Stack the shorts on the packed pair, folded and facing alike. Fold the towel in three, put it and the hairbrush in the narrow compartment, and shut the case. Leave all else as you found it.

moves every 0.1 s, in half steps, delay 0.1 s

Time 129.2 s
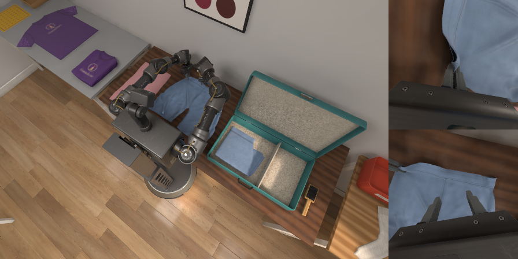C567 R513783462504598521599500483060e527707389 L475811497507596474441483421003e431730460

R479494477504488500500
R467490464505482501500
R454488455508478502500
R444488450510472501500
R438490449510470501500e532484471
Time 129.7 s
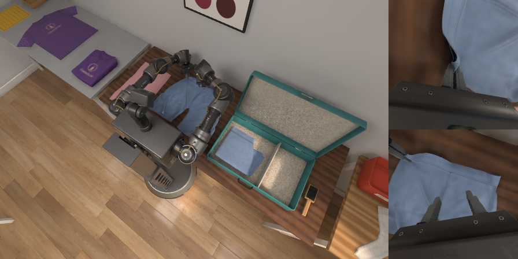C567 R507782455501597525600501494060e533705384 L475811497507596474441483421003e431730460

R435492451510470501500
R432492453511470503500
R430494454511468503500
R431496455508470502500
R430498458508470502500
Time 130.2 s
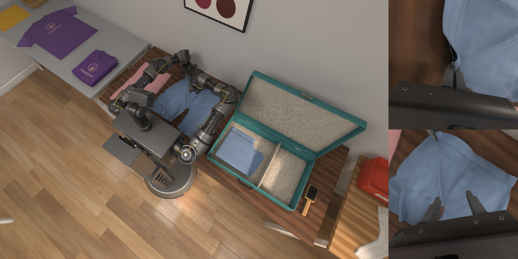C567 R488780442491594534597501523060e540703379 L475811497507596474441483421003e431730460

R427500460511470503500e496496500
R425500461509470504500
R424502464508472505500
R420504464507474508500
R416508469507474508500
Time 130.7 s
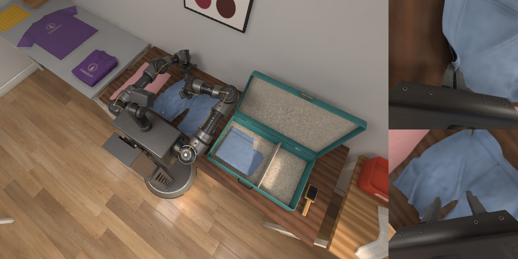C567 R470780432480590538588500547060e537703381 L475811497507596474441483421003e431730460

R412512471509474506500
R410516475508474505500
R407518477507474508500
R404520481507474508500e452522536
R402524485507474508500e446524538
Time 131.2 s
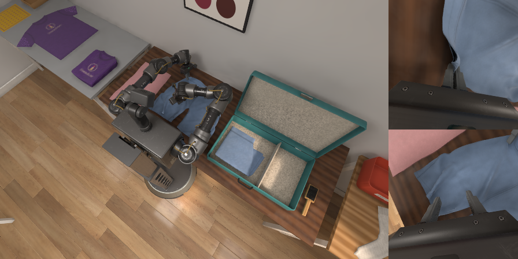C567 R447783425466586537576502565060e528709389 L475811497507596474441483421003e431730460

R401526487508476505500e442532540
R404526488506476506500e441542538
R409522489507478508500e447540532
R426520494506482506500
R446516495505488504500
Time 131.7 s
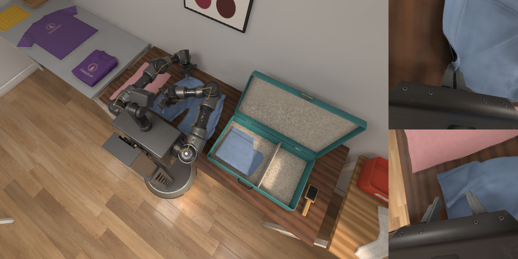C567 R424789422454582534561501580060e514717397 L475811497507596474441483421003e431730460

R470508497504492502500
R490502499
hold
hold
hold
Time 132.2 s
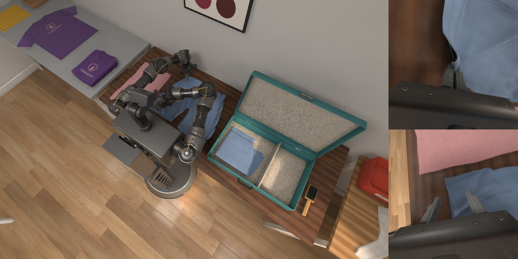C567 R418791422452581533557500582060e512719399 L475811497507596474441483421003e431730460

R492504502
R483510506
R473516509
R468520513501500502500
R466524514
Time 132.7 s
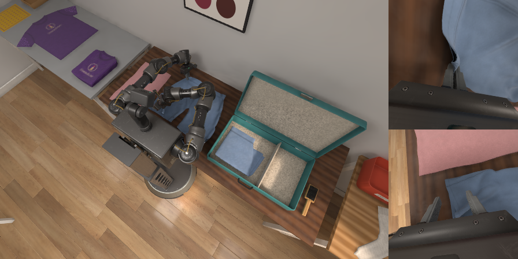C567 R415793423452581533557500582060e509721400 L475811497507596474441483421003e431730460

R464528515
R466530514501500502500
R468532513
R474532511502502503500
R477534512
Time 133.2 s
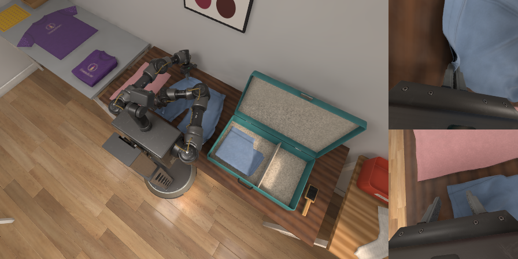C567 R406801427450580534557500582060e500730403 L475811497507596474441483421003e431730460

R478538511e479526504
R480538510
R486538508
R488536507
R492532502
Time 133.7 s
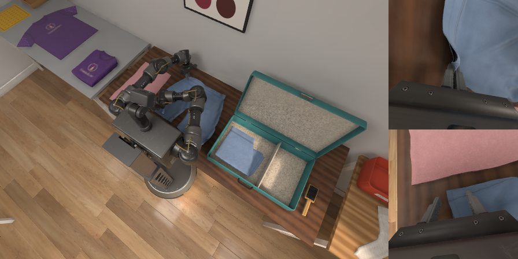C567 R401810429450579535557501582060e496738404 L475811497507596474441483421003e431730460

R495522503
R498512501
hold
hold
R500502500500500500491
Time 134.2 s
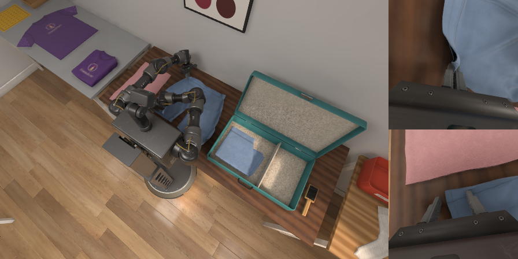C567 R400814430450579535557500582060e495740404 L475811497507596474441483421003e431730460

R500502500500500500483
hold
R499504498500498500481
R501504497
R501504497500500500490
hold
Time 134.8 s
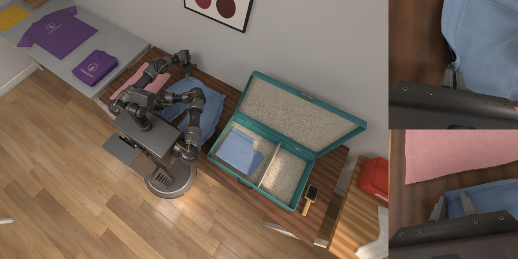C567 R400814430449579535557499582035e495740404 L475811497507596474441483421003e431730460

R498504497498500501490
R498504497498498501490
R498504497497498499493
hold
R499504498498500501492
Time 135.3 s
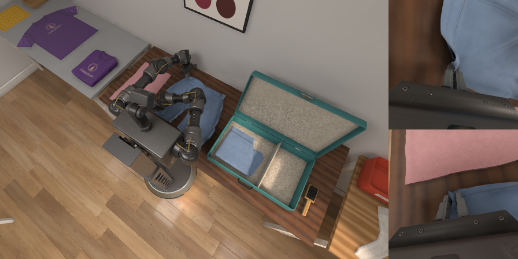C567 R400814430449579536557499582015e495740404 L475811497507596474441483421003e431730460

R501504497498500501494
R501504497500500500495
hold
hold
hold
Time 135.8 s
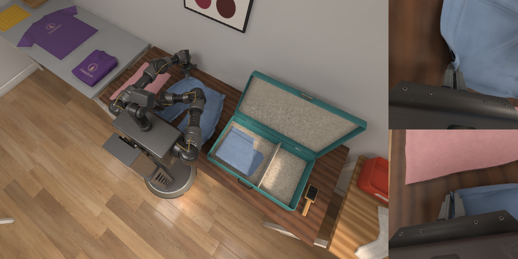C567 R400814430449578536557499582008e495741404 L475811497507596474441483421003e431730460

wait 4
R502496496 L502494499502494499500
R509488495 L506486499503488498500
R515474493498500501500 L509474499505480497500
R520462490499500503500 L513468494505476497500
R523454488e532464495 L515464493505470497500
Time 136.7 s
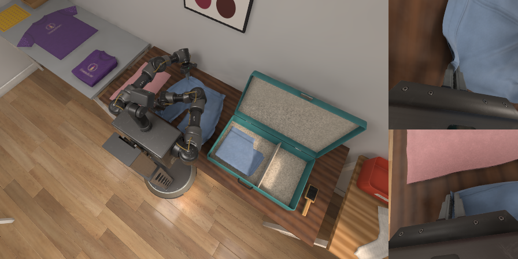C567 R402812429449578536557500582007e497739403 L476809497510597476447485417003e428727461

R527450486499500503500e530460496 L516466492507468496500
R527446483e531456493 L518464491507466496500
R530448480e533454489 L519466489507468496500
R535440481 L523460488505468497500
R538442477499500498500 L522466487505468497500
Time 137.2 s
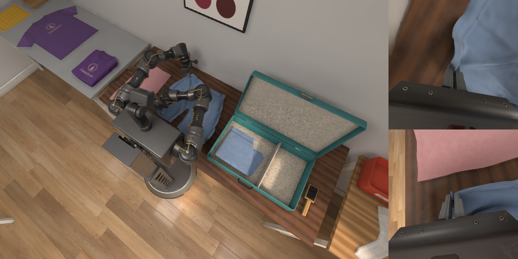C567 R410798425448577535557501582007e507726401 L481799495519597487474492404003e417719466

R539438476499500498500 L527464486507466496500
R540438473498498497500 L526466484507466496500
R541440471 L526468484505466497500
R543442471 L527470483504468495500
R545446470499500498500e537442468 L529472482504468495500
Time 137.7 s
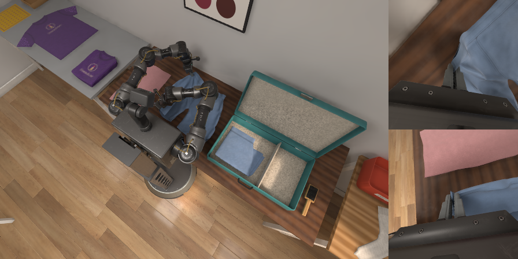C567 R420782419449579534556501583007e517712395 L487791491524597498503497400003e415716467

R547448469498500497500 L528472481504468495500
R546452468497500495500 L530474480503472493500
R548456466494500494500 L533476478499474491500
R550458467493500492500 L535478477498474489500
R552460466493500492500 L537480475499474491500
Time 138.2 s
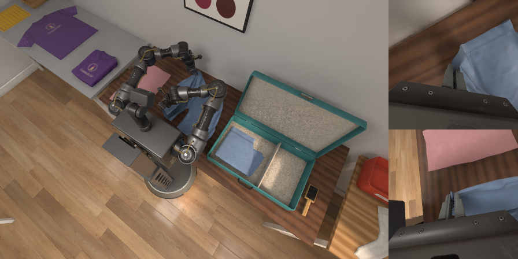C567 R430771412451581533557500582007e524701388 L494785487528596506526499403003e416714466

R554462465495500491500 L537480475499476491500
R554464462495500491500 L537480473498476489500
R554466462496500493500 L536482474497476490500
R549470465494500494500 L535486477498478492500
R542478472495500496500 L531490481499482494500
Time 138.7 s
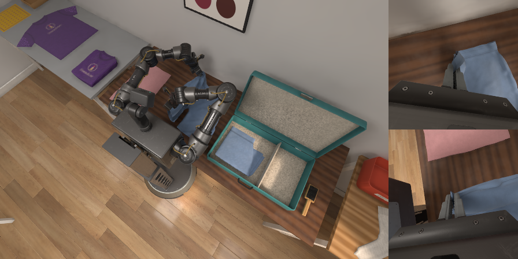C567 R445761402457585529557500582007e537690374 L504780480534593512548494413003e421714463

R531484479497500495500 L524492485500486496500
R516492488e511486479 L512496493
Re504492491
hold
hold
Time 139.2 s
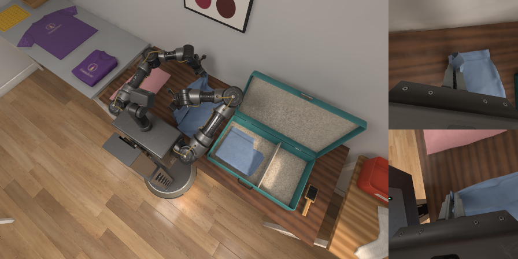C567 R451758398459587528557500582007e539688369 L508779478535592514555492417003e423714462

hold
hold
hold
hold
hold
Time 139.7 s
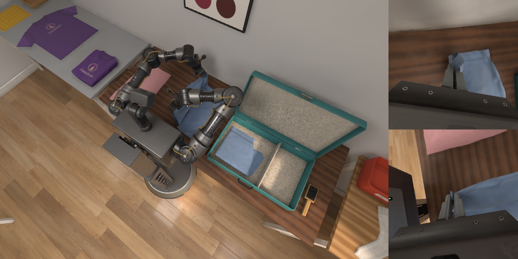C567 R451758398459587528557500582007e539687369 L508779478535592514555492417003e423714462

hold
hold
hold
hold
L500498500
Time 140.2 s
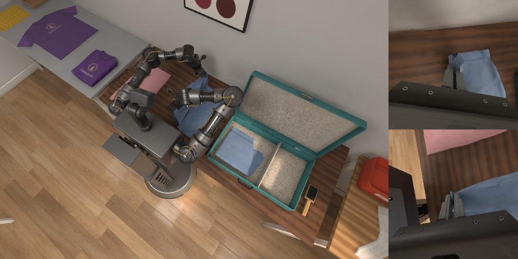C567 R451758398459587528557500582007e539688369 L508779478535592514555492417003e423714462

hold
hold
hold
hold
hold
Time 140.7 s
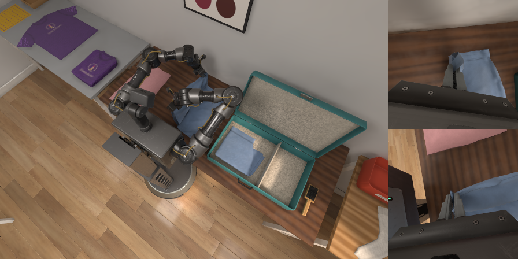C567 R451758398459587528557500582007e539687369 L508779478535592514555492417003e423714462

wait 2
L498500501
R498500501498498501500 L497500502 B500500498
L495500503e492494502 B500500495
R499500503 L496498505502498499500 B499500493
R499498503 L494498506 B499500491
R495498503502498499500 L489498509500496500500 B498500489
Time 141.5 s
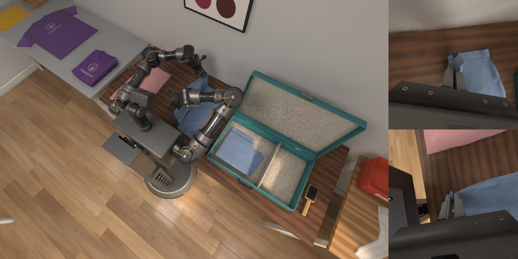C567 R451758398459587527557501582007e540688367 L509779477536592515554492416003e424713462

R493500504502496499500 L484500512 B498500487
R492500507500494500500 L482500516499496498500 B498500486
R492500510 L478500518500494500500 B498500484
R490500511500494500500 L474500523500492500500 B498500482
R487500510500494500500 L471498522500494500500 B498500481
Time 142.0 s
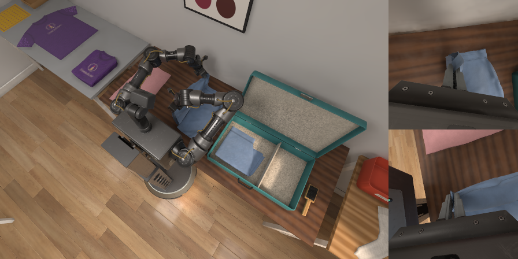C567 R452758398460587528559501581007e540689363 L511779476536592514553492415003e426714463

R486498511500492500500 L467498527500494500500 B498500480
R484500512500492500500 L465500531500492500500 B497500479
R485500514500492500500 L461500533500492500500 B497500477
R483500515500492500500 L460500531500492500500 B497500477
R483498515500492500500 L459498532500490500500 B497500476
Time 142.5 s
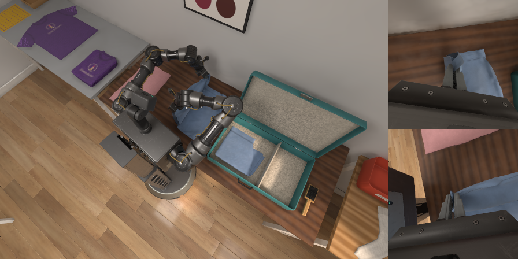C567 R453758397460587528560501580007e539690356 L513779475536592513552492415003e428714466

R482500516500492500500 L455500534500490500500e457496521 B497500476
R481500514500490500500 L455498537502490499500 B497500475
R481500514501490502500 L455498537502490499500 B497500475
R482498516501490502500 L455500537500490500500 B497500476
R480498517500490500500 L452500536498490501500 B497500476
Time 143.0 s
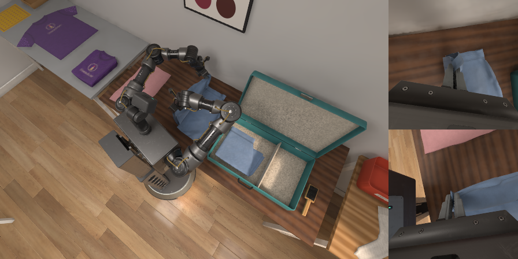C567 R454758397460587529560501580007e537691349 L514778474537592513551492414003e429714470

R480500517500490500500 L453500538500490500500 B497500476
R479500515500490500500 L452500536500490500500 B497500476
R481500514500490500500e483496515 L454500535500490500500 B497500478
R481498514502490499500 L455498534500490500500 B497500479
R482498516502490499500 L458498535500490500500 B498500480
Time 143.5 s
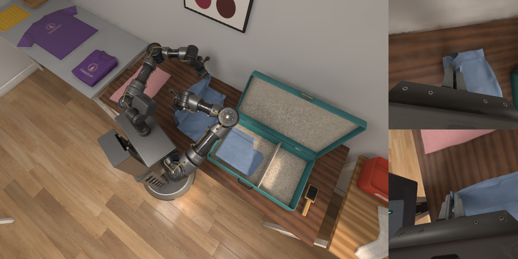C567 R454758397460587529560501580007e532691341 L514779474536592513551492414003e429715474

R481500514500492500500 L459498532500490500500e463496516 B498500481
R485500514500492500500 L460500531500492500500e463496516 B498500483
R484500512500492500500 L463500527500492500500e464498515 B498500484
R485498509500492500500 L464500526500492500500 B498500486
R485500509500494500500 L468500524500492500500 B498500488
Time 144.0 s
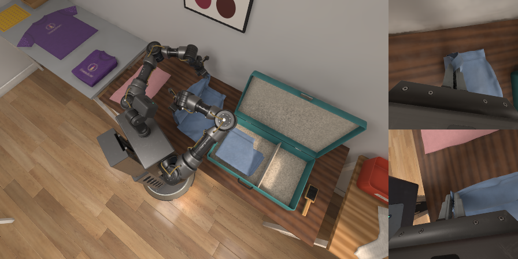C567 R453758397460587529559501581007e529692337 L512779474536592513552492415003e428715477

R486500508501494502500 L471500522500494500500 B499500490
R489500509 L475498520500496500500 B499500491
R492500507500496500500 L480498517500496500500 B499500494
R493498504500496500500 L481498511500496500500 B499500496
R492498502 L485500509
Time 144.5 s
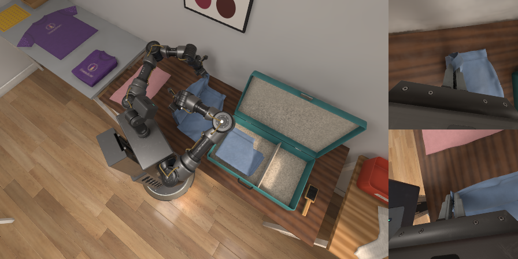C567 R452758398459587528558501581007e527692336 L510779476536592513553492416003e427716478

R492500502500498500500 L488500507502498499500
L491500505
R498500501 L493498504500498500500
L497498502
hold
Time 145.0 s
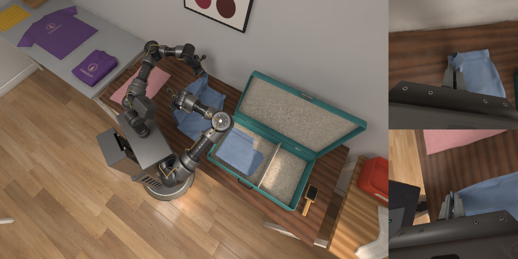C567 R451758398459587528557501582007e526692337 L508779478536592514554492416003e424716479

hold
L500498500
hold
R502500499 L502498499
R509500492499500498500 L508500493
R521500485 L518500487501500502500e522486489
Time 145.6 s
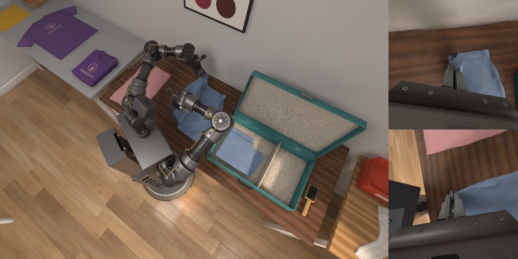C567 R451758398459587528557501582007e526692337 L508778478536592514554492417003e424716479

R534502475498500497500 L528500481500498504500e535476481
R543506467497500495500 L537502475501498506500e547472474
R550508463497500495500 L539506472501498506500e550472470
R553512463496500493500 L541506471503498505500e552470466
R553516463496500493500 L539508472503498505500e551472464
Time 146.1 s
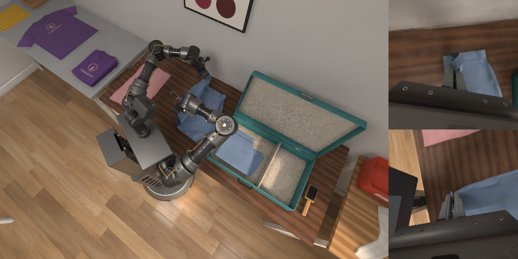C567 R461760391462589526557500582007e532692328 L516779472532594515556494417003e436709472

R550516463496500493500 L540508473503498505500e554486465
R548518464494500494500 L537512475501498506500e549496468
R548520466494498494500 L535512477500498504500e547500469
R545522466496498493500 L531514479500498504500
R545524466496500493500 L530514480500498504500
